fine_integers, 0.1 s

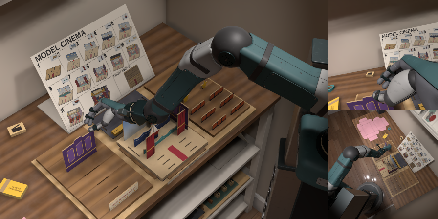R -18 -718 186, 44 -67 -60, -82 -58 5, 16, tips 15 31 124, 21 62 126, 4 62 126. Base. Camera 967 -263 1380, -67 -15 -73, -22 98 0
-1772,-71771,18649,22065,-11085,10655,1637,1529,3093,12436,2120,6231,12575,392,6229,12559,0,0,0

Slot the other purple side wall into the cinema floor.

-1507,-72071,18539,22102,-11039,10679,1664,1533,3068,12440,2118,6236,12574,395,6293,12571,1,0,3
